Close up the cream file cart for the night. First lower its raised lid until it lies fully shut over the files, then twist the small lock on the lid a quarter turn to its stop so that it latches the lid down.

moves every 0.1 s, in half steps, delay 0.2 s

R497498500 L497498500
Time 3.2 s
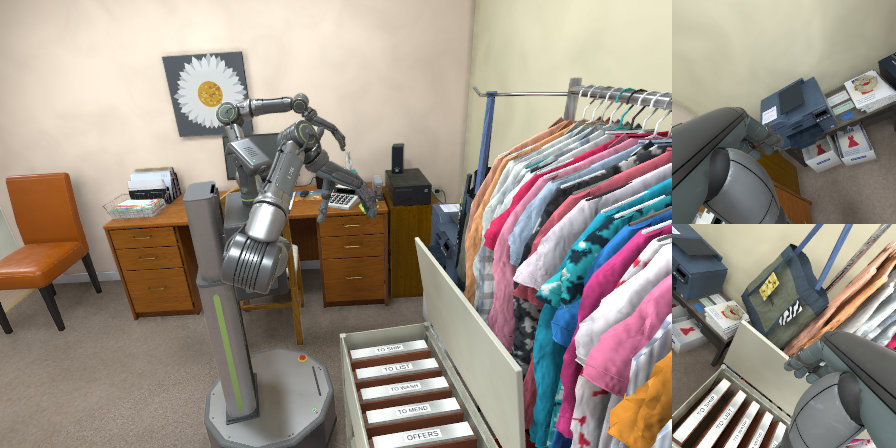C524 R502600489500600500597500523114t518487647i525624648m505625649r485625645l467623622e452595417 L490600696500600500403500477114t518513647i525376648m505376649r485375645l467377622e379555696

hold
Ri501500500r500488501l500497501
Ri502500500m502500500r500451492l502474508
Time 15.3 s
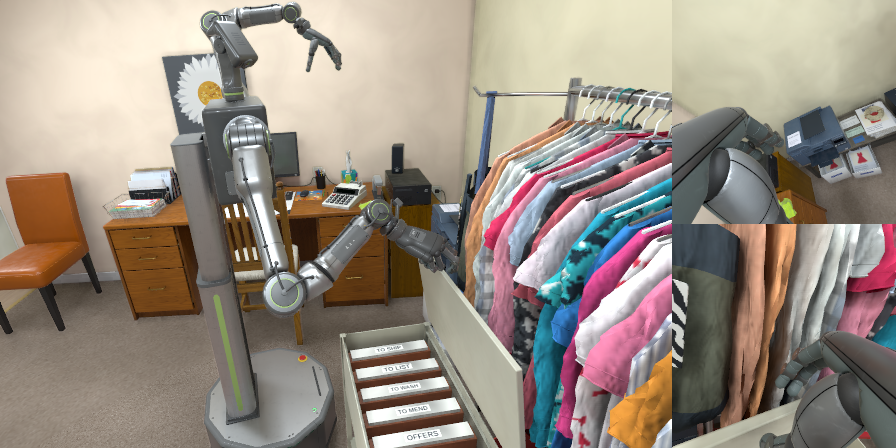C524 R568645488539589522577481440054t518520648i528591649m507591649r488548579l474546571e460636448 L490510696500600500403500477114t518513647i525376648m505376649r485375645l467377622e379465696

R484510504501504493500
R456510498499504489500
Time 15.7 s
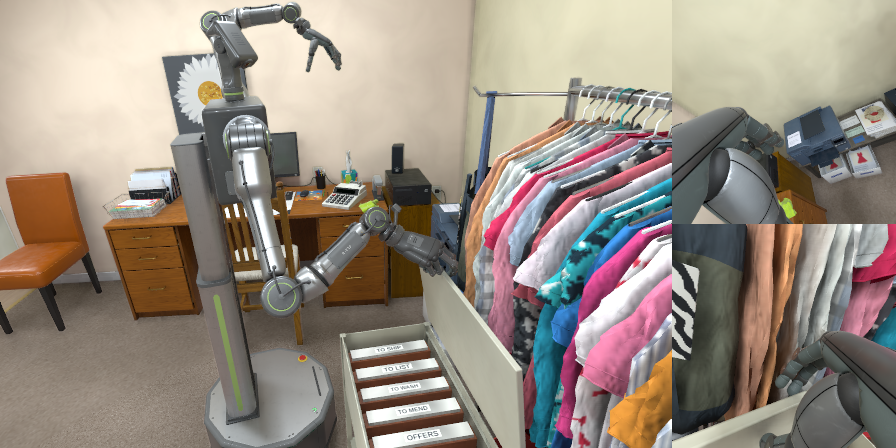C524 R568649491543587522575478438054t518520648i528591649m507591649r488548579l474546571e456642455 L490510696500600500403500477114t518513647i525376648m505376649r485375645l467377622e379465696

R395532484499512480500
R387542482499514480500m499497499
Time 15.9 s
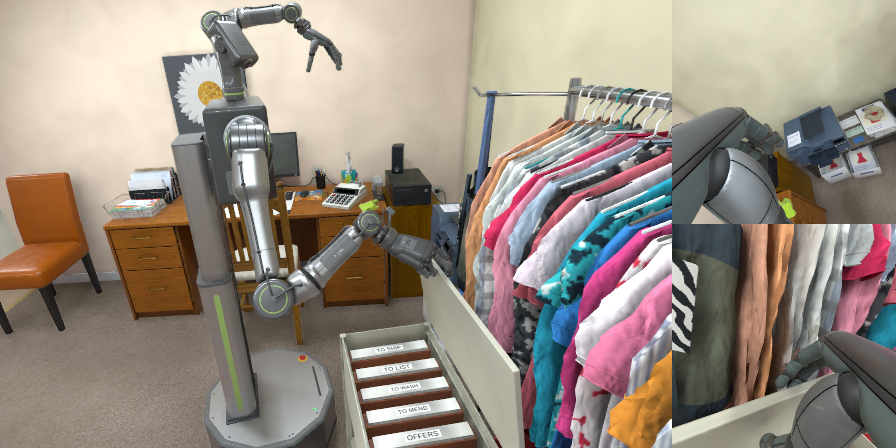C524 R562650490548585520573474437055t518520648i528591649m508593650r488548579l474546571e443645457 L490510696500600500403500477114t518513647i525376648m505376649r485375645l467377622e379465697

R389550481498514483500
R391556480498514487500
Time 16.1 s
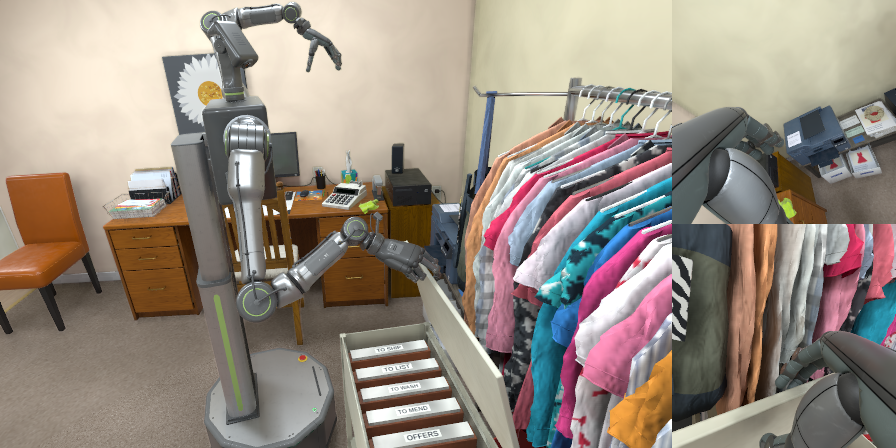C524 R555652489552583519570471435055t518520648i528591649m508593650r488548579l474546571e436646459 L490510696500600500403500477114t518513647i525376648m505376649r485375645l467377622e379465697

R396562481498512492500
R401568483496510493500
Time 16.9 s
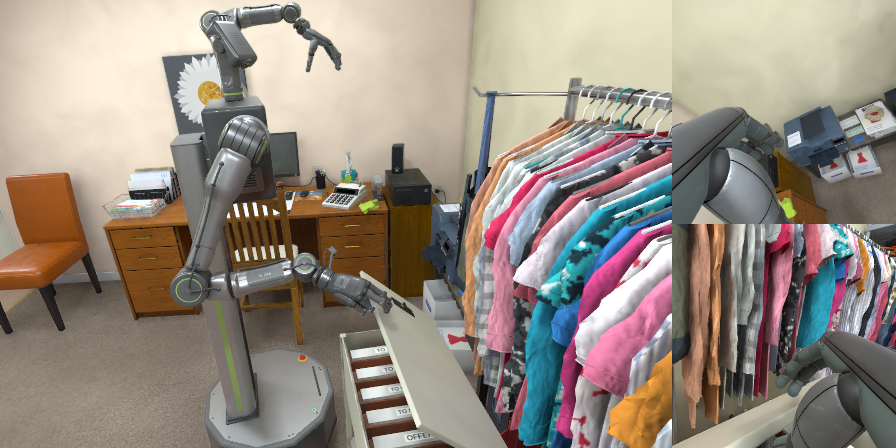C524 R521675483563577507557459429055t518518648i528591649m507591649r488548579l474546571e388644483 L490510696500600500403500477114t518513647i525376648m505376649r485375645l467377622e380465696

R444598495485498510500
R451600496483498511500
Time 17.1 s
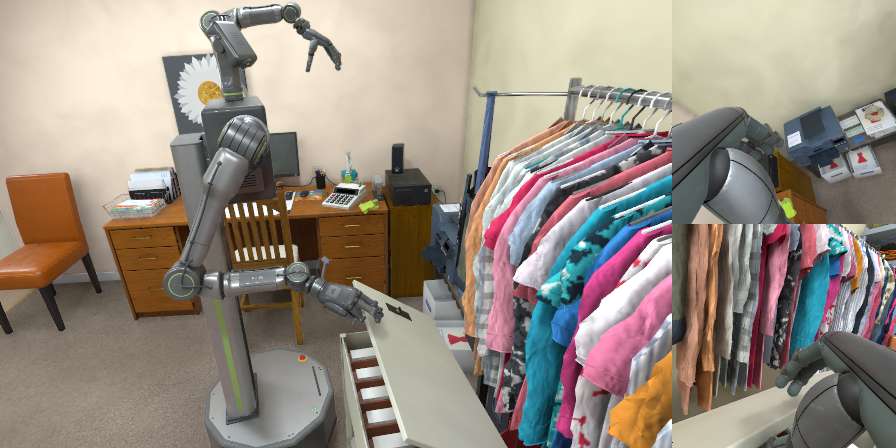C524 R514685482562578502558456431055t517518648i528591649m507591649r488548579l474546571e380642490 L490510696500600500403500477114t518513647i525376648m505376649r485375645l467377622e380465696

R459596499480496515500t501503500
R466592499480496515500
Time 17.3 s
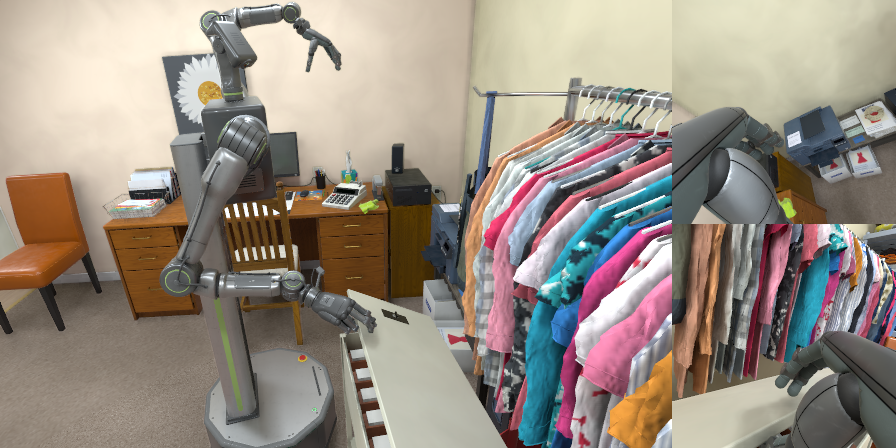C524 R509693482560580499559455433055t517519648i528591649m507591649r488548579l474546571e378641494 L490510696500600500403500477114t518513647i525376648m505376649r485375645l467377622e380465696

R476582501480496515500t501504500
R483574502480496515500
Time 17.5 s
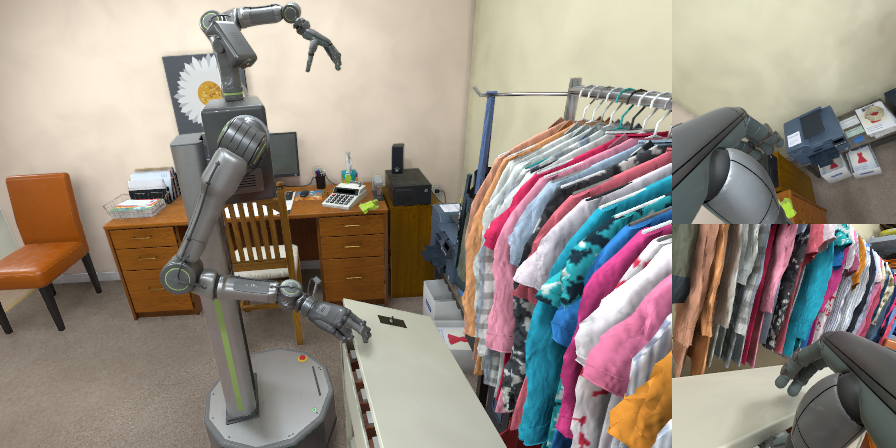C524 R505702481557582494561453437055t517519648i528591649m507591649r488548579l474546571e379642496 L490510696500600500403500477114t518513647i525376648m505376649r485375645l467377622e380465696

R489560501483498511500
R496546500487498509500t502503500
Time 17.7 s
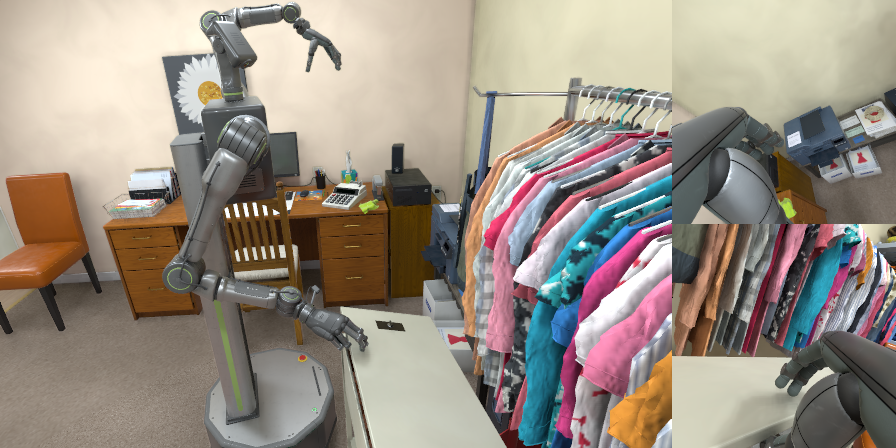C524 R503708481554583491563452439054t517519648i528591649m507591649r488548579l474546571e379643497 L490510696500600500403500477114t518513647i525376648m505376649r485375645l467377622e380465696

R497528499
hold
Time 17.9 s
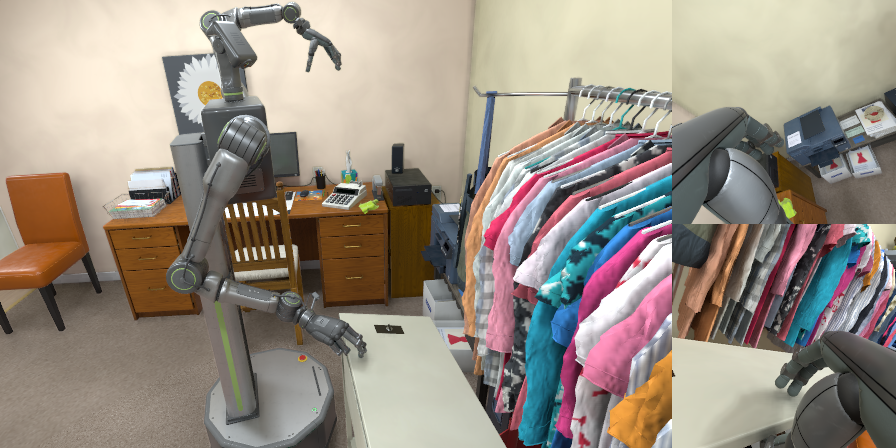C524 R502715481551585485566451444054t517520648i528591649m507591649r488548579l474546571e382644499 L490510696500600500403500477114t518513647i525376648m505376649r485375645l467377622e380465696

R500502500
Rt501504500
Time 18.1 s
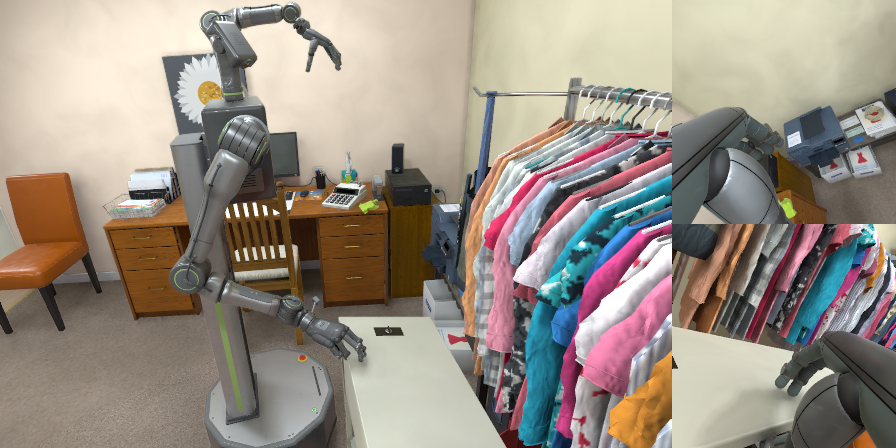C524 R502718481550585484567450445055t518519648i528591649m507591649r488548579l474546571e383645500 L490510696500600500403500477114t518513647i525376648m505376649r485375645l467377622e380465696

Rt501505500
R500500500498500501500
R496508500496500502500
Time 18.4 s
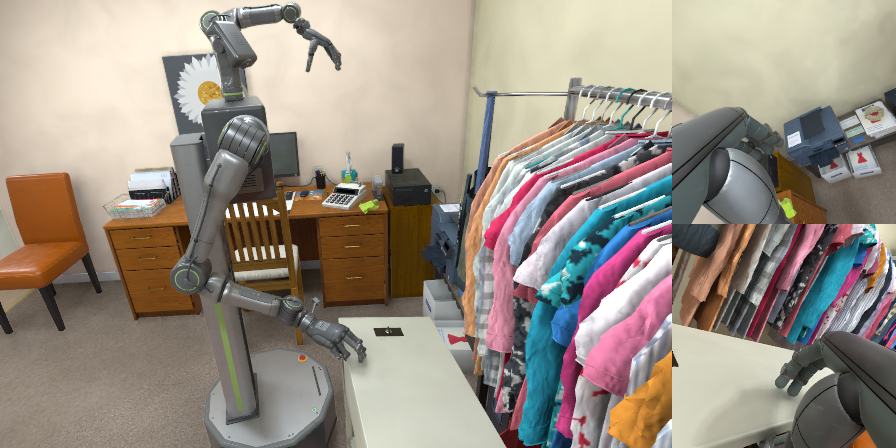C524 R502718481550585484567450445055t518519648i528591649m507591649r488548579l474546571e383645500 L490510696500600500403500477114t518513647i525376648m505376649r485375645l467377622e380465696

R492518502493500504500t502505499
R490530503492500506500
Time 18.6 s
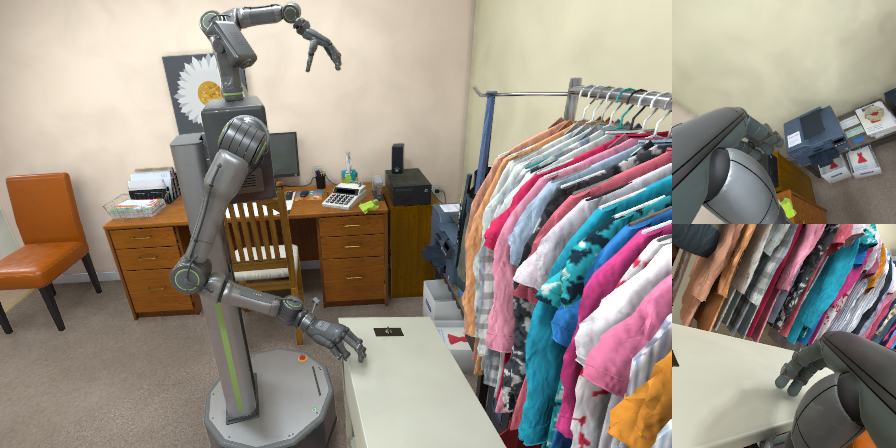C524 R502718482549585483568450446054t517520648i528591649m507591649r488548579l474546571e383645500 L490510696500600500403500477114t518513647i525376648m505376649r485375645l467377622e380465696

R492538502488500508500
R495538503488500508500
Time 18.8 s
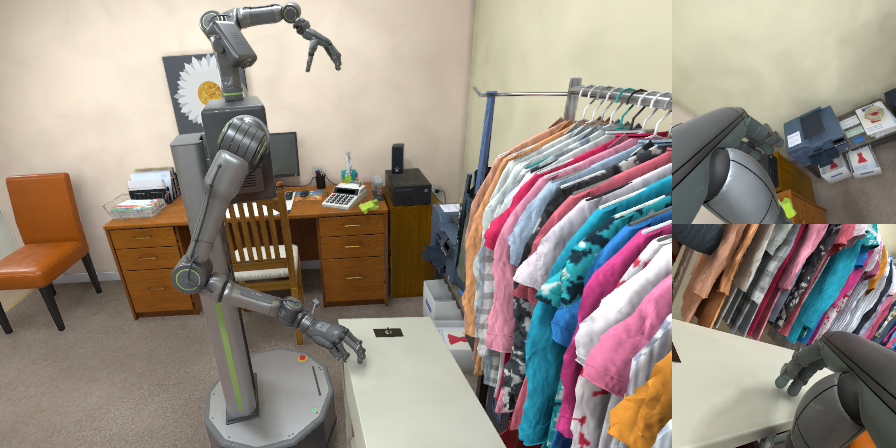C524 R501721482548585481568450447052t518522648i528591649m507591649r488548579l474546571e384646501 L490510696500600500403500477114t518513647i525376648m505376649r485375645l467377622e380465696

R496532502490500507500
R499524503494500505500t501502500
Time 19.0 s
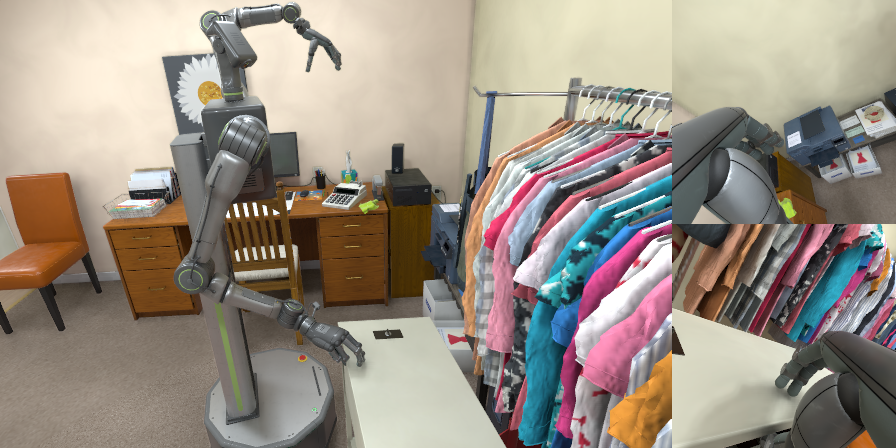C524 R500724482546586477570449449052t518522648i528591649m507591649r488548579l474546571e385647502 L490510696500600500403500477114t518513647i525376648m505376649r485375645l467377622e380465696

R498516501495500503500
R498512501496500502500t501501500
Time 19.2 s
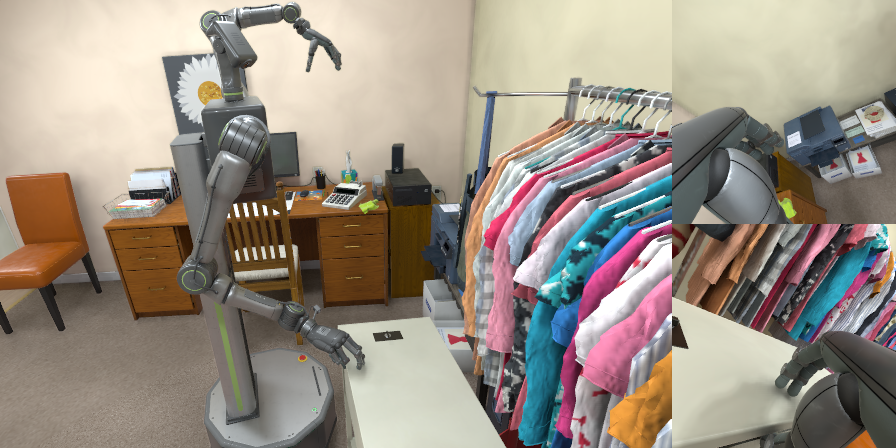C524 R500727482545586475570449451052t518522648i528591649m507591649r488548579l474546571e387647503 L490510696500600500403500477114t518513647i525376648m505376649r485375645l467377622e380465696

R498508501
R498508501499500503500
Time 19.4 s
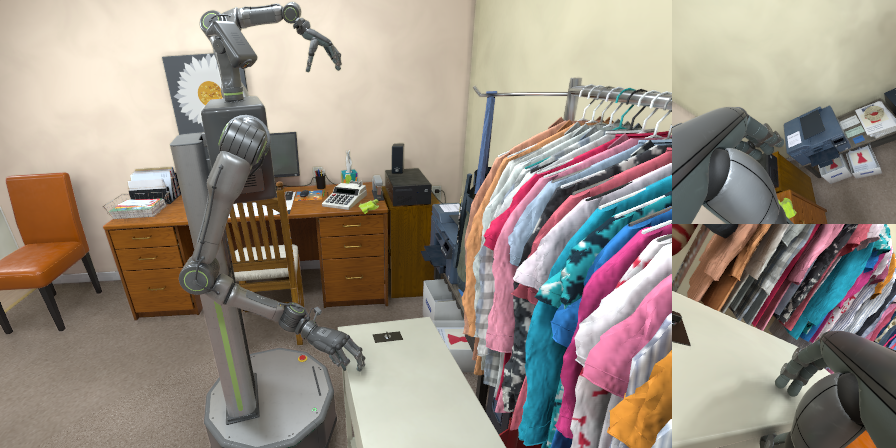C524 R500728482545586474571448451053t518521648i528591649m507591649r488548579l474546571e388648503 L490510696500600500403500477114t518513647i525376648m505376649r485375645l467377622e380465696

R500506500
R500506500
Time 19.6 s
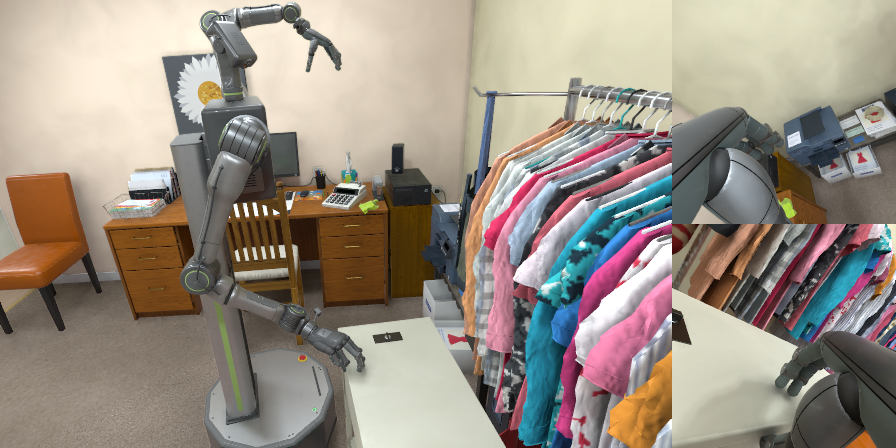C524 R500729482544586474571449452053t518521648i528591649m507591649r488548579l474546571e388648503 L490510696500600500403500477114t518513647i525376648m505376649r485375645l467377622e380465696

R500504500
R500504500t501502500
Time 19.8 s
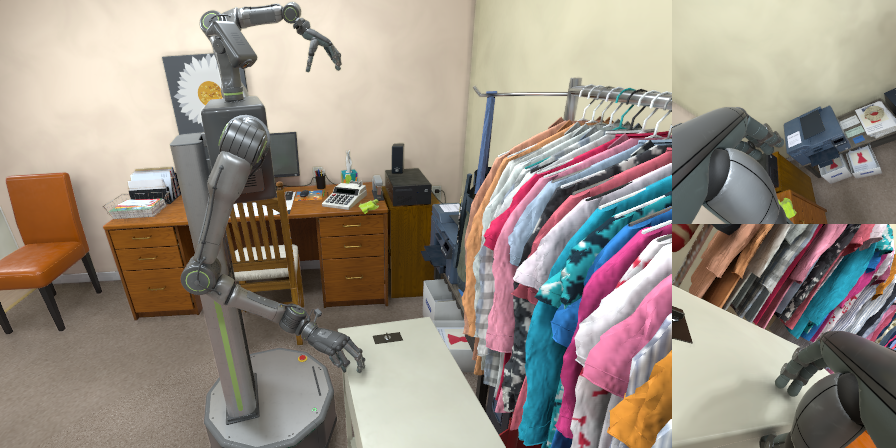C524 R500730482544586473571449452054t518520648i528591649m507591649r488548579l474546571e389648503 L490510696500600500403500477114t518513647i525376648m505376649r485375645l467377622e380465696

R498506501
R499506498
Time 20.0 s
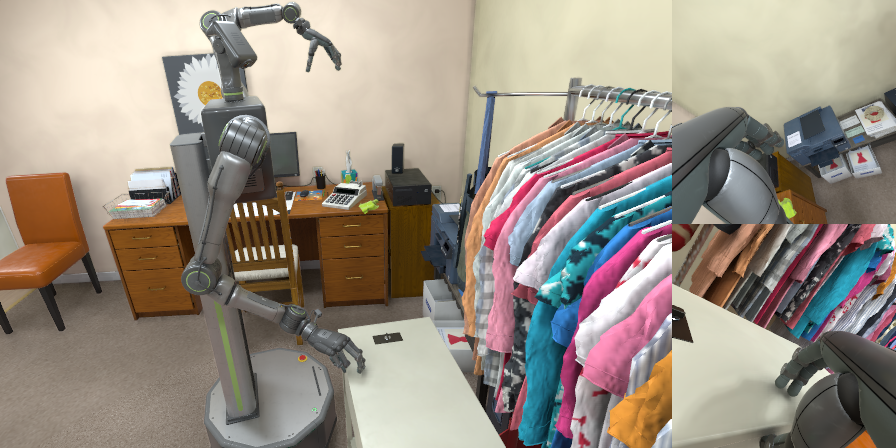C524 R500730482544586473571449452053t518520648i528591649m507591649r488548579l474546571e389648503 L490510696500600500403500477114t518513647i525376648m505376649r485375645l467377622e380465696

R499508498
hold
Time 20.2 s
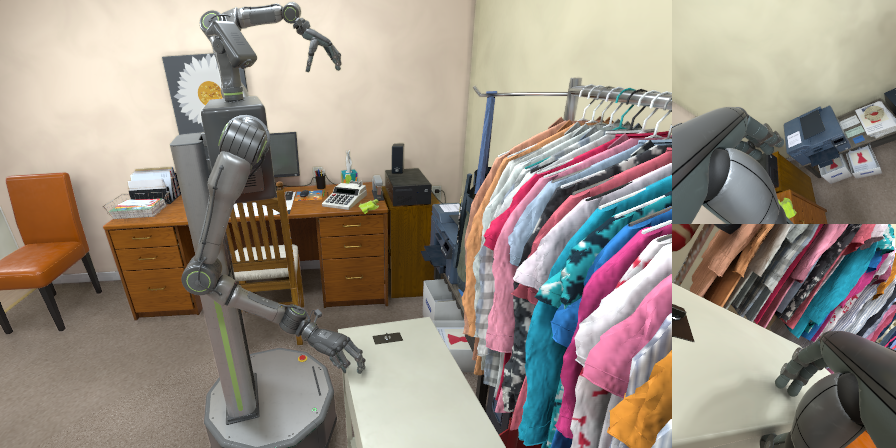C524 R500731482544586473571449452053t518521648i528591649m507592649r488548579l474546571e389648503 L490510696500600500403500477114t518513647i525376648m505376649r485375645l467377622e380465696

Rt500500499m501499501
hold
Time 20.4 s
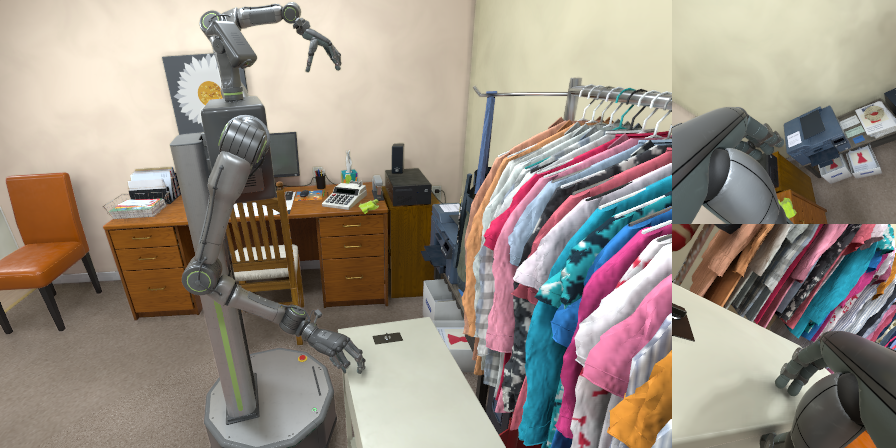C524 R500731482544586473571449452053t518521648i528591649m507592648r488548579l474546571e390649503 L489510697500600500403500477114t518513647i525376648m505376649r485375645l467377622e380465696

Rt500499500
R499506498501500502500
R496504497t500501501i500498500m500500501
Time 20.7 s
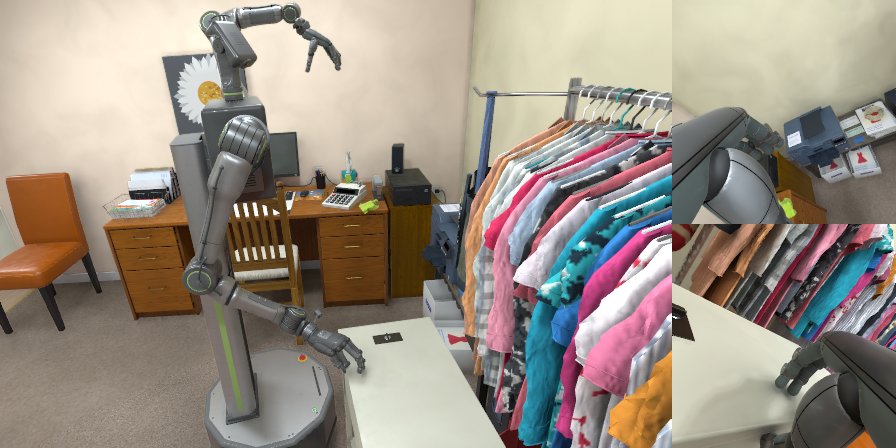C524 R500731482544586473571448452053t518521648i528591649m508592649r488548579l474546571e390649504 L489510697500600500403500477114t518513647i525376648m505376649r485375645l467377622e380465696

R478496496t500504500i500495500
R461486493t500505500i500495500
R462472492504496507500t500504500i500495500
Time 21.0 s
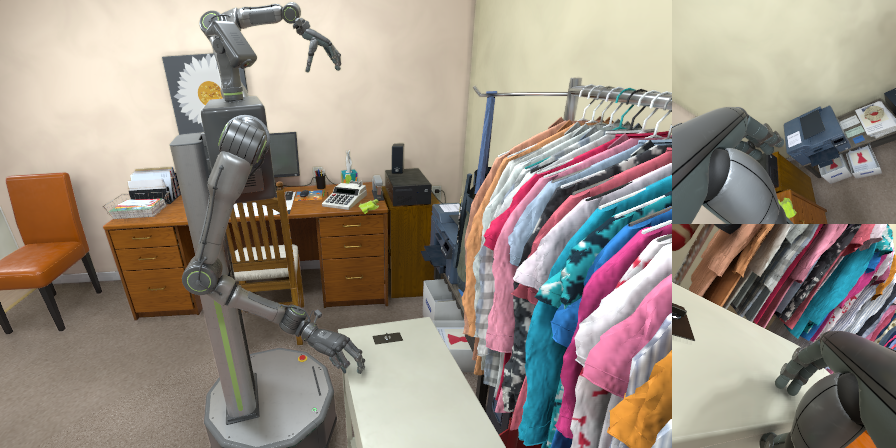C524 R500731482544586473571449452051t518522648i528589649m508593650r488548579l474546571e389648504 L490510697500600500403500477114t518513647i525376648m505376649r485375645l467377622e380465696

R478460493506492512500t500507499i500497499m500495498r500500499l501500499
R502452499508490516500t500508498i500497499m500493498r500501497l501501497
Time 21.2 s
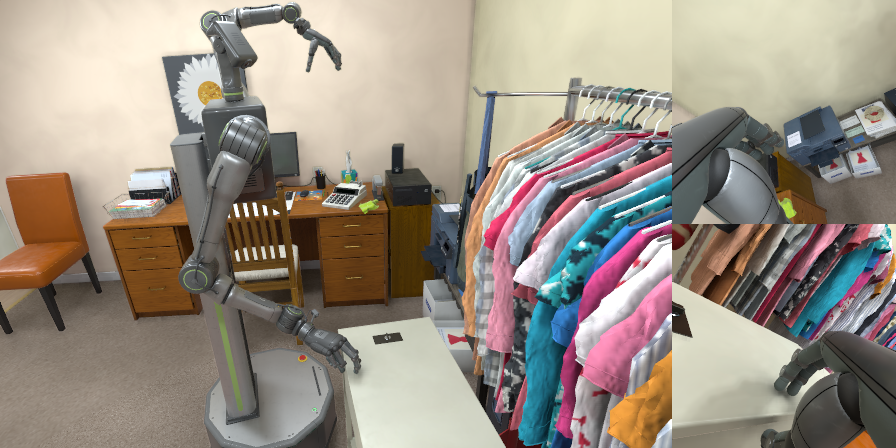C524 R496729482543587473572450452046t518525648i528586649m508592650r488548579l474546571e385646504 L490510696500600500403500477114t518513647i525376648m505376649r485375645l467377622e380465696

R526452516507490514500t499500500i500499500m500496500r499500500l501500500
R549456533504492512500i500501501m500497501r500500501l500500501
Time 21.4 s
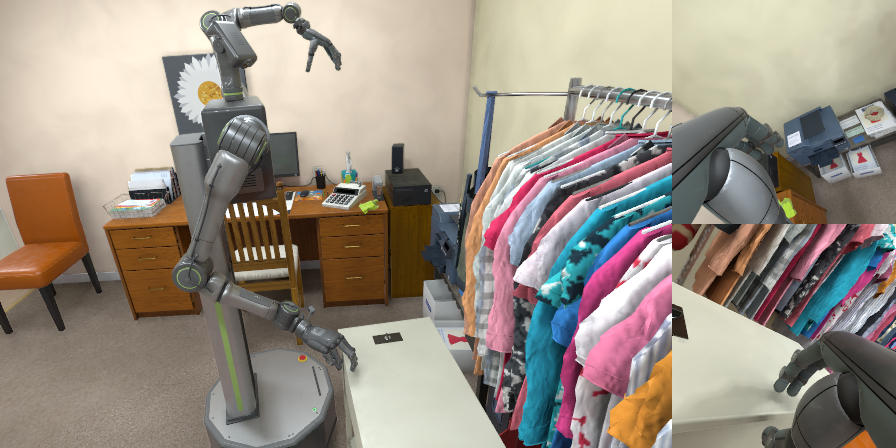C524 R495726481540588476575453453041t518528647i528584649m508590649r488548578l475546571e383645503 L490510697500600500403500477114t518513647i525376648m505376649r485375645l467377622e380465696

R564466546504494512500t500506500i500497500m500497500r500500501l500500501
R571476551505494513500t502520495i499490498m499491497r500500497l500500497
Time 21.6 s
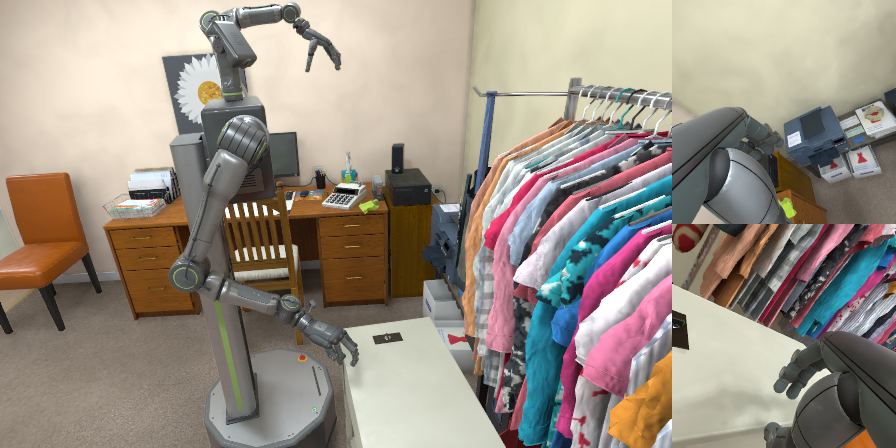C524 R498721484536591479578458454040t518528647i528584649m508587649r488548578l475547570e382645502 L489510696500600500403500477114t518513647i525376648m505376649r485375645l467377622e380465696

R576488556506492517500t500501500i500499500m500499500r500500501l500500501
R578494561508488520500t499491502i500504501m500502501r500500501l500500501
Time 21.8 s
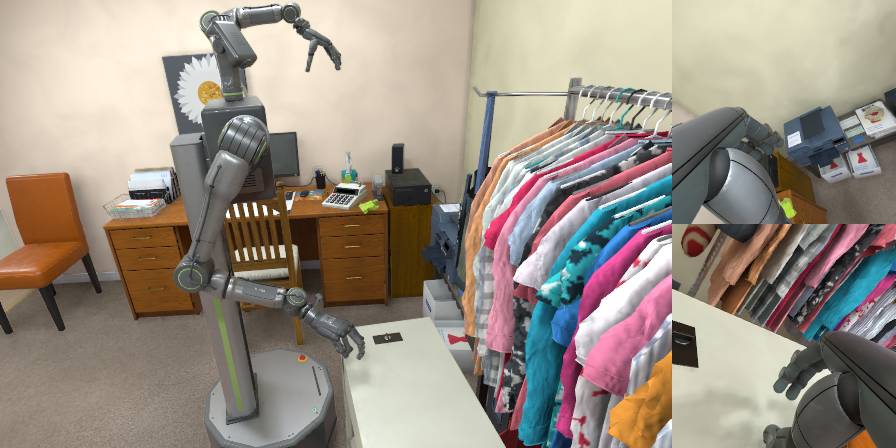C524 R504719489533592481581462455028t518536646i528580648m507583648r488548577l475547570e386647504 L490510696500600500403500477114t518513647i525376648m505376649r485375645l467377622e380465696

R587500568511484526500t499486503i501507501
R591502577514482531500
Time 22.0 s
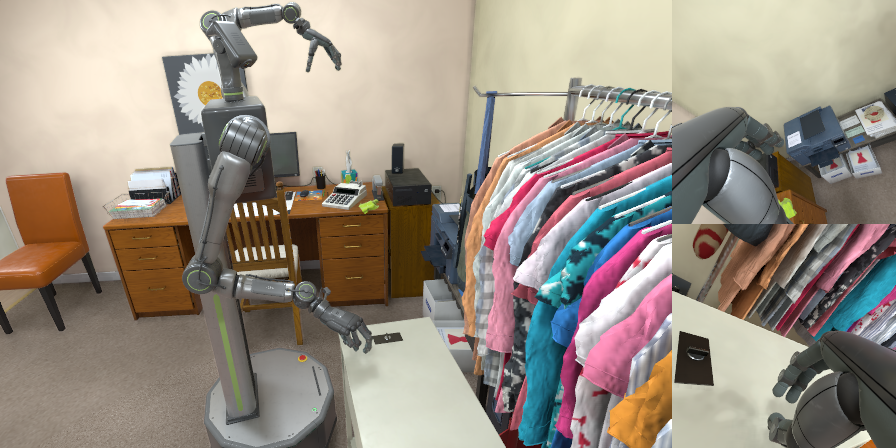C524 R509718493529594483583466456026t518537646i528580648m507582648r488548578l475547570e389649505 L490510697500600500403500477114t518513647i525376648m505376649r485375645l467377622e380465696

R593504580515478533500
R588502579516478535500
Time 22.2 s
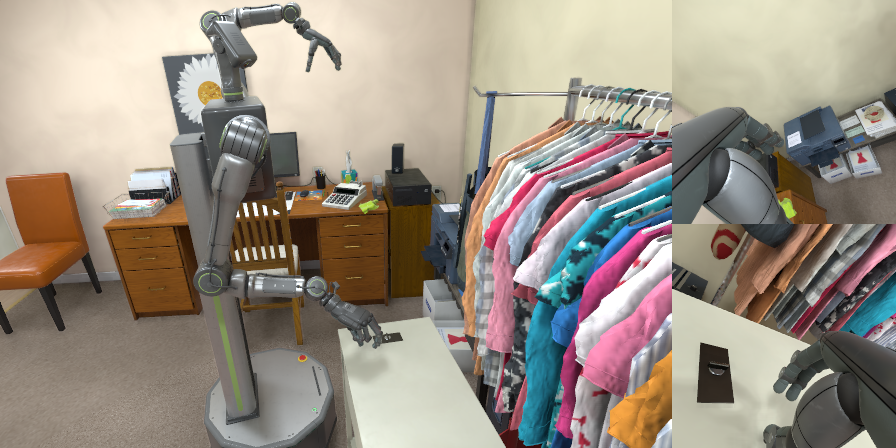C524 R519719501520597488589477460039t518528648i528584649m507584649r488548578l474547571e401654506 L490510697500600500403500477114t518513647i525376648m505376649r485375645l467377622e380465696

R572500566516478530500
R554500553512482523500
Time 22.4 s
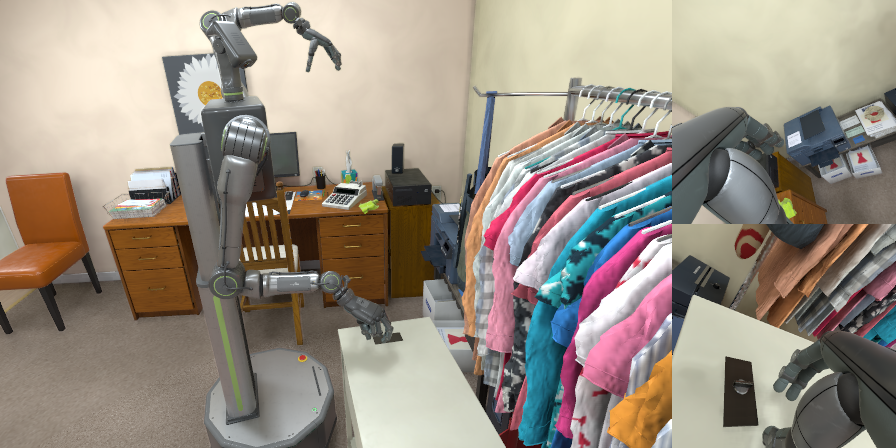C524 R526719508511599494593488465040t518527648i528585649m507585649r488548578l474547571e412657506 L490510697500600500403500477114t518513647i525376648m505376649r485375645l467377622e379465696

R528500528507488514500
R513498511
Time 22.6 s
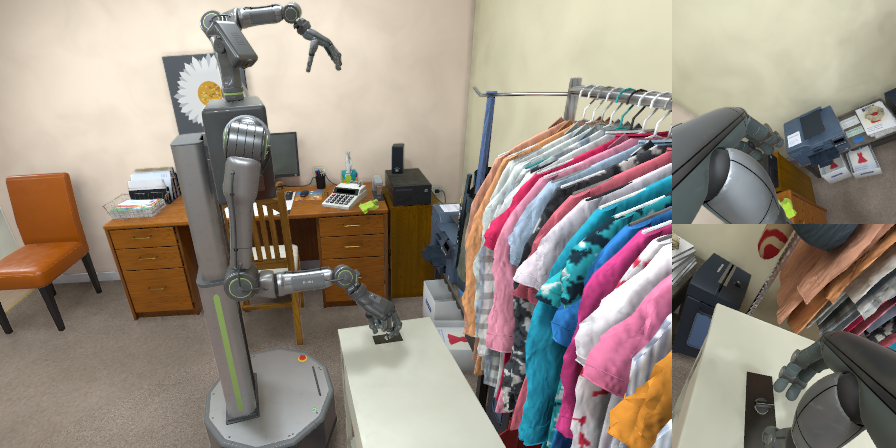C524 R532720514503600498595497470040t518527648i528585649m507585649r488548578l474547571e421658505 L490510697500600500403500477114t518513647i525376648m505376649r485375645l467377622e379465696

hold
hold
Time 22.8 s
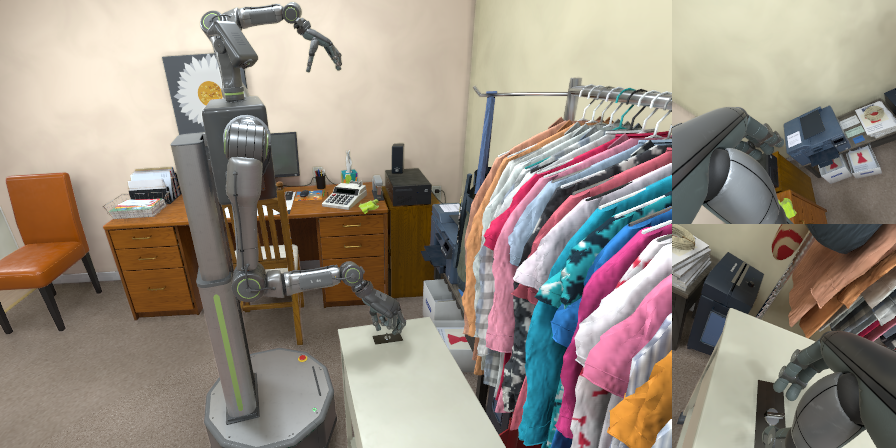C524 R533720516500600499596500473040t518527648i528585649m507585649r488548578l474547571e423659505 L490510697500600500403500477114t518513647i525376648m505376649r485375645l467377622e379465696

hold
R499500498
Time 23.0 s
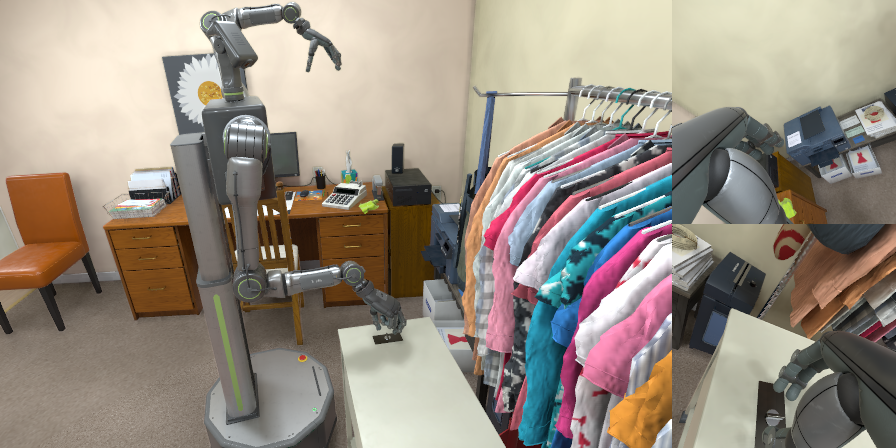C524 R533719516500600499596500473040t518527648i528585649m507585649r488548578l474547571e424659505 L490510696500600500403500477114t518513647i525376648m505376649r485375645l467377622e379465696

hold
R498502496
